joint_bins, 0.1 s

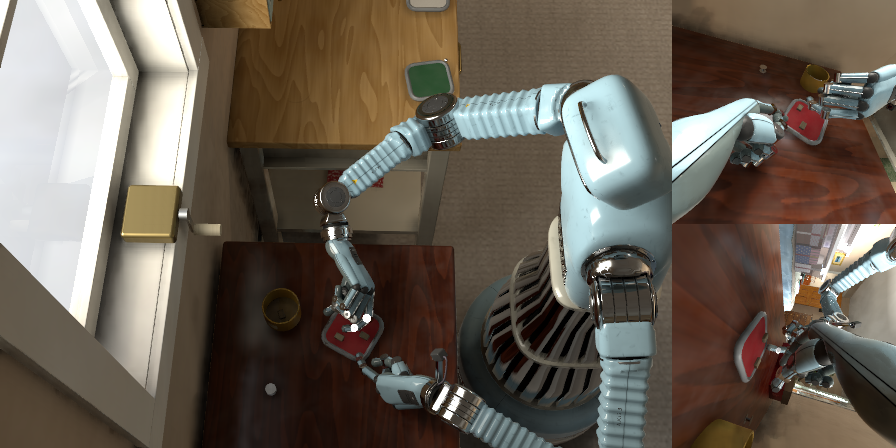R joints 61 27 -49 68 -58 60 34, 553 136 829, 58 64 -50, -75 66 -3, 12, tips 17 63 127, 17 113 128, 7 70 81, -9 63 71, -21 61 62. L joints -2 61 0 124 71 -54 64, 436 208 809, -21 -79 -58, -89 -9 46, 0, tips 34 -119 85, 32 -167 127, 6 -63 69, -9 -58 63, -21 -58 57. Torso joints 311. Camera 495 673 2424, 4 -43 -90, -100 -4 -3

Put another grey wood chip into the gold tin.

126 125 128 127 130 136 118 23 128 128 128 128 128 128 128 128 128 128 128 128 128 128 128 128 128 128 128 128 128 128 0 128 128 128 128 128 128 128 128 128 128 128 128 128 128 128 128
